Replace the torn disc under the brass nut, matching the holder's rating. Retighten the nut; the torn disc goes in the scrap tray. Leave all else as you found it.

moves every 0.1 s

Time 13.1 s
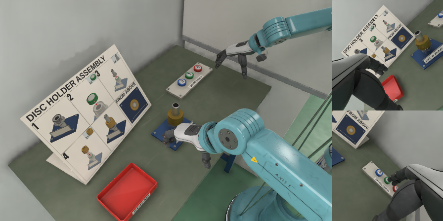C548 R564644433500600500420500560096t515488623i521606624m504606625e655583434 L516633334500600500580500440096t515512623i521394624m504394625e582583265

hold
R498496502 L500498503500503500500t500494501i500506501m500506500
R494489505500499500500 L499494509500508500500t500489501i500511501m500512500
R488478510500498500500 L497486519500516500500t500489501i500512501m500512500
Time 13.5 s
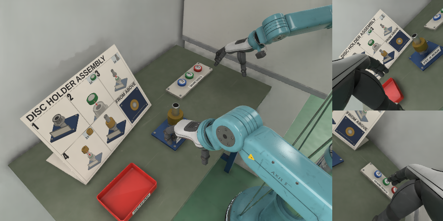C548 R563641434500600500419500559096t515488623i521606624m504606625e654582435 L516632337500600500575500434085t515504624i521404626m504403625e580582264

R482467516500496500500 L496478530500526500500t500489500i500510500m500512500
R478460519500496500500 L495472538500533500500t500495500i500502500m500501500
R476457521500496500500 L495469541500536499500t500485500i500509500m500504500
R476456521500495500500 L495468542501537499500t500499500i500499500m500501500
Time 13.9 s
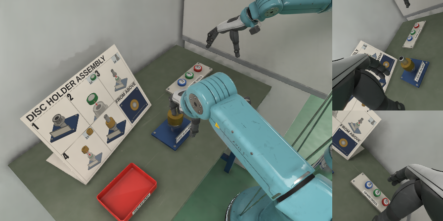C548 R553623443500600500416500554096t515488623i521606624m504606625e648575440 L514620353500600499535499406065t515491625i521413626m504409625e563575269

R477456521500495500500 L495468543501538499500t500491500i500505500m500505500e462487540
R477455521500495500500 L495468544501538500500t500504500i500499500m500502500e465488550
R476455521500496500500 L495467544501538500500
R476456521500496500500 L495468544500538500500
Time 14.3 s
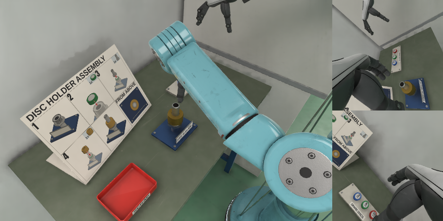C548 R543604452500600500412500548096t515488623i521606624m504606625e638565445 L512606372500600500479500402066t515493625i521412626m504412625e547569289

R476456520500495500500e476468507 L494468544500538500500
R477457520500495500500e477467505 L495469541500535500500
R479460519500496500500e478469502 L495472538500532500500
R482466516500497500500 L496477531500527501500
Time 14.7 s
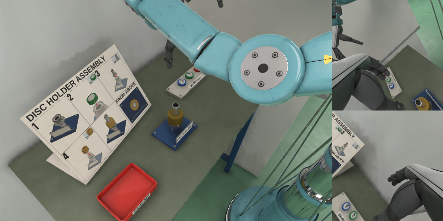C548 R534586460501600500409501542096t515488623i521606624m504606625e628551447 L510594389501600500434501425067t515494625i521412626m504412625e538554318

R487475511500498501500 L497483522500519501500
R492485506500499501500 L498490512500511500500
R497493503 L499496504500505500500
hold
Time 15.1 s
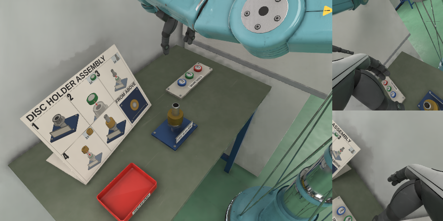C548 R531581463500600500408500540096t515488623i521606624m504606625e624545446 L509590394501600500423501436067t515494625i521412626m504412625e539542333

hold
hold
R500501500
hold
R500501500
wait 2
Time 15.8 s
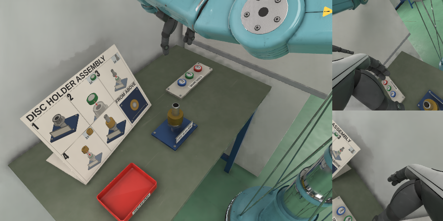C548 R531581463500600500409500540096t515488623i521606624m504606625e624545446 L509590393500600500424500435067t515494625i521412626m504412625e539542333

hold
R500501500 L501501500
R500504500e499504499 L500504500e501506499
R500508500e499510498 L500507500e501510501
R500512500e499515497 L500511500e501514501
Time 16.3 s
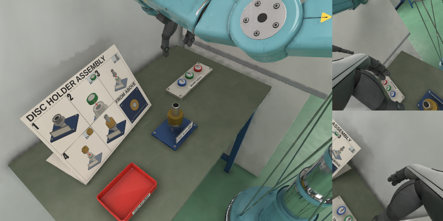C548 R531583463500600500409500540096t515488623i521606624m504606625e624548446 L509592393500600500424500435067t515494625i521412626m504412625e539544333

R500515500e499519497 L500515501e501518501
R500519500e499522498 L500520501e501522501
R500523500e499525498 L500523500e500524501
R500526500e499526497 L500526500e501525501
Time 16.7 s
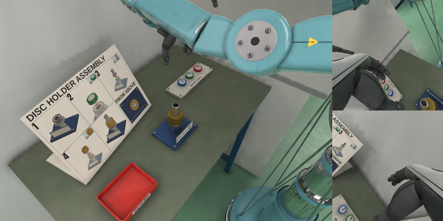C548 R531591463500600500409500540096t515488623i521606624m504606625e624557445 L509600393500600500424500435067t515494625i521412626m504412625e539553333

R500525500e499525498 L500525500e501524501
R500521500e499523499 L500522500e500523500
R500520500e499522500 L500520500e499523499
R500521500e499522500 L499520500e499523499
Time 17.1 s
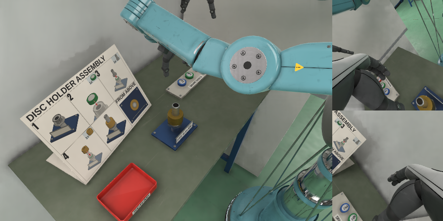C548 R531601463500600500409500540096t515488623i521606624m504606625e623568445 L509610394500600500424500435067t515494625i521412626m504412625e539563333

R500521500e499523500 L499521500e499524499
R500522500e499524499 L500522500e499525499
R500521500e499523499 L500521500e499524499
R500521500e499523500 L500521500e499524500
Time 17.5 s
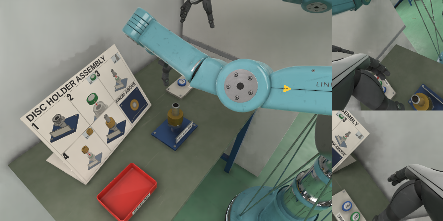C548 R531610463500600500409500541096t515488623i521606624m504606625e623578444 L509619394500600500424500435067t515494625i521412626m504412625e539574333

R500521500e499523500 L500520500e499525500
R500520500e498523500 L500520500e499525499
R499521500e499523500 L500521500e499524499
R500521500e499522501 L500521500e499524499
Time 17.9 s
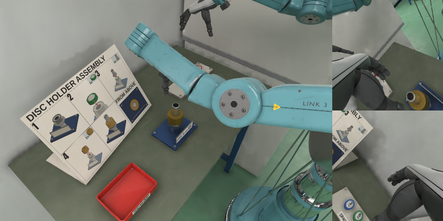C548 R530618463500600500409500540096t515488623i521606624m504606625e623588445 L509627393500600500424500435067t515494625i521412626m504412625e539584333

R500520500e499522501 L500520500e499524499
R500519500e499522501 L500519500e498524499
R500519499e498522501 L500519500e498524499
R500519500e498522501 L500519500e498524499
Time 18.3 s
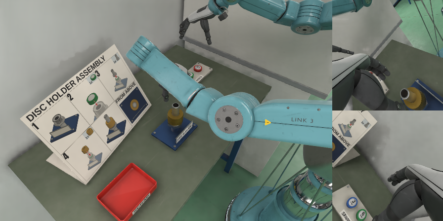C548 R530628462500600500409500540096t515488623i521606624m504606625e623598445 L509637393500600500424500436067t515494625i521412626m504412625e538595332

R500520501e499523501 L500521500e498524500
R500520500e498523501 L500520500e498524500
R500520500e498523501 L500520500e498524499
R500519500e498522502 L500518500e498524499
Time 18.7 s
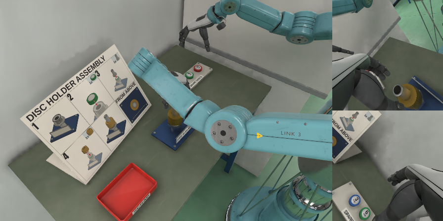C548 R530637463500600500409500541096t515488623i521606624m504606625e622608446 L509645394500600500424500435067t515494625i521412626m504412625e537605332

R500520500e498523502 L500520500e498525499
R500519500e498524502 L500520500e498525499
R500520500e498524502 L500520500e497525499
R500520500e498524502 L500519500e497525499
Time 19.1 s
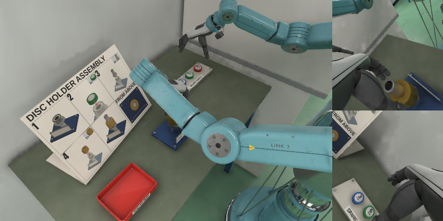C548 R530645463500600500409500540096t515488623i521606624m504606625e622618446 L509654394500600500424500435067t515494625i521412626m504412625e536616331

R500521500e498525501 L500521500e498526499
R500520500e498525501 L500520500e498526499
R500517499e497524502 L500518500e497525499
R500514500e497523502 L500514500e496524499
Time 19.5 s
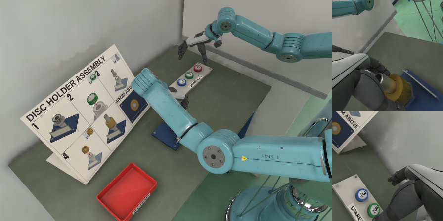C548 R530653462500600500409500540096t515488623i521606624m504606625e621629447 L509662394500600500424500435067t515494625i521412626m504412625e535627331

R500509500e497518501 L500510500e497519500
R500505500e498510500 L500505500e499510500
Re499503499
hold
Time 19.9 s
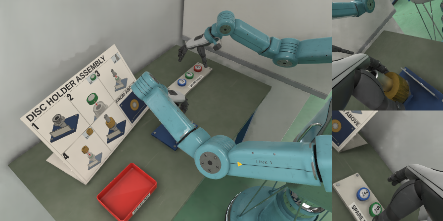C548 R530656463500600500409500540096t515488623i521606624m504606625e620634447 L509665394500600500424500435067t515494625i521412626m504412625e534632331

hold
hold
hold
L501500500t500497500i500502500m500504500
Lt500492500i500508500m500510500
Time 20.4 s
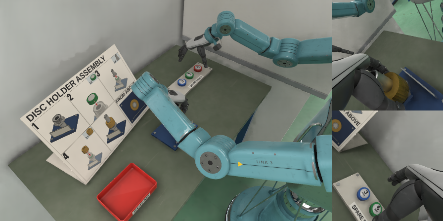C548 R530656463500600500409500540096t515488623i521606624m504606625e620634447 L509665393500600500424500435066t515494625i521412626m504413625e534632331

L501500500t500489500i500510500m500512500
Lt500490500i500510500m500505500
Lt500501500i500500499m500500499
Lt501490499i500505499m500503499
Lt501478496i500513498m500507498
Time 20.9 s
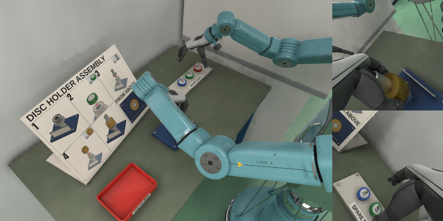C548 R530656463500600500409500540096t515488623i521606624m504606625e620634447 L510665394500600500424500435054t515489625i521419625m504420625e535632331

L500500499500499500500t502471494i499518497m500510498
R501500500 L500500500500495500500
L500500500500490500500t503471494i499521497m501513498
L500500500500481500500
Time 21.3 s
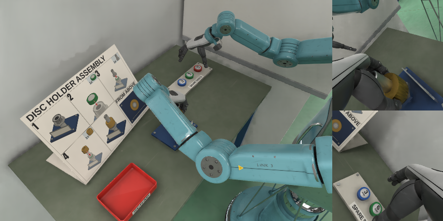C548 R531656463500600500409500540096t515488623i521606624m504606625e620634447 L510665393500600500431500428051t512487624i522420625m504421625e535634329

L500500500500471500500
L500500500500457501500t508471494i498518497
L499500500500447500500t509473495i498517497m499511497
L500500500500450500500t508474495i498516497
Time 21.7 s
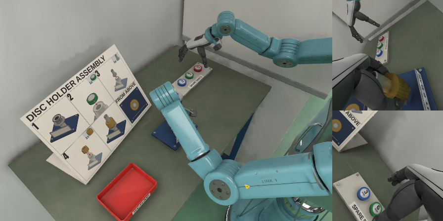C548 R531656463500600500409500540096t515488623i521606624m504606625e620634447 L509665393500600500488500401051t515487625i521420625m504422625e541646320

L500500500500460500500t505475496m500510498
L501500500500477500500m501509498
hold
hold
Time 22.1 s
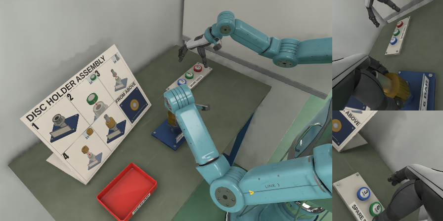C548 R531656463500600500409500540096t515488623i521606624m504606625e620634447 L509665393499600500517500401051t516487625i521420625m504422625e545651317

hold
Lt501487498i500508499m500504499
L502499500t500499500i500501500m500501500
L503495496t500501500i500499500m500499500
L503491492t500502500i500499500m500499500
L493493488502500500500t500502500i500499500m500499500e499500495
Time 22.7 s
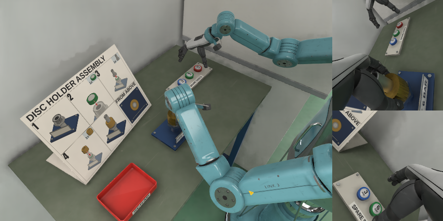C548 R530656463500600500409500540096t515488623i521606624m504606625e620634447 L510663393500600500517500401056t516488625i521416625m503418626e545650316

L481498483504500500500t500503500i500501500m501501499
L479502475506500501500t500507500i499498500m501495499
L486504468509500502500t500506500
L502505465510501502500t499503500m500495500
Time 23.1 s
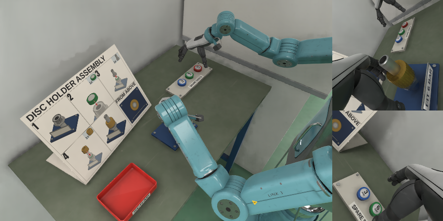C548 R530656463500600500409500540096t515488623i521606624m504606625e620634447 L503663384498599510517510402071t516495625i519405625m504413625e546652309

L517504469510501501500i502506501m500499500
L528504482508501501500i502507501
L535503495505502500500i505505501
L536503506500503499500i506499501e518511499
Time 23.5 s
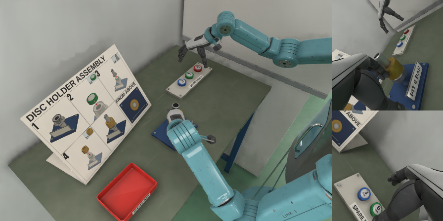C548 R530656462500600500408500540096t515488623i521606624m504606625e620634447 L509663375495597522518522404067t515495625i517415625m504411625e556659296

L531502514496502499500i504496500
L523501524492502498500i502497500
L512500533489501497500i499499500m501490502
L495500535488501497500i499500500m500487502
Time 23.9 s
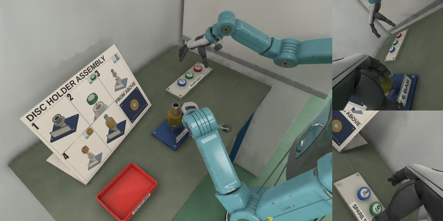C548 R531656462500600500409500540096t515488623i521606624m504606625e620634447 L522662383497599514517515403064t515495625i522412626m505420624e556659304

L480500529488500498500m499485502
L471499515490500498500m498490501
L470498503494500499500m498497500
L471499496499500500500m498501500
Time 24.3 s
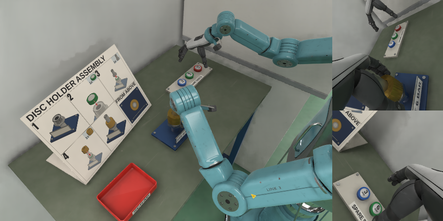C548 R531656463500600500409500541096t515488623i521606624m504606625e620634447 L512662391500600501516501401073t515495625i522410626m505404626e546652315

L472501490503499501500i499502500m499504500
L477503479506499502500i498505500m500506500
L486504469509500502500i498507500
L501504466510500502500i499509500e519517467
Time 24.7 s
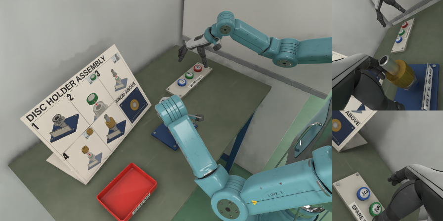C548 R530656463500600500409500540096t515488623i521606624m504606625e620634447 L502662384498600510517510402072t515495625i520405625m504410626e546652308

L517504469510500502500i501511501m500502500
L528503482508501501500i502509501
L534503495505502500500
L534503506500502499500i502500500
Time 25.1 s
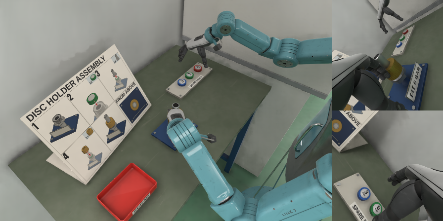C548 R531656462500600500409500540096t515488623i521606624m504606625e620634447 L510663375496598521518522404065t515495625i519418625m504412626e556659298

L531501513496502499500i502496500m501498500
L525500524493502498500i501495500
L514500533490502497500m502488501
L496500535488501497500i500497500m501485502e478487541
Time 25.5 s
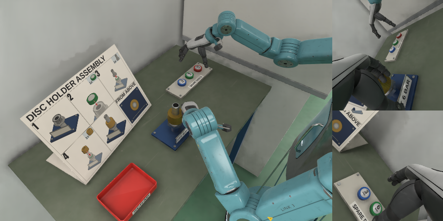C548 R531656462500600500409500540096t515488623i521606624m504606625e620634447 L522662383497599514517514402063t515495625i521413626m505420624e555659304

L480499529488500498500m499485501e476481540
L471497516491499499500m499491500
L470497504495500499500m498497500
R500500499 L472500496499500500500m498501500
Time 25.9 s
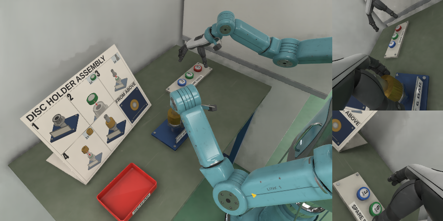C548 R531656463500600500409500541096t515488623i521606624m504606625e620634447 L512661391500600501516501401073t515495625i522410625m505404625e546652316

L472501490503499501500m498505500
L477502479506499501500i499505500m499506500
L486504469509500502500i499507500m500505500
L502504467511500502500i500509501
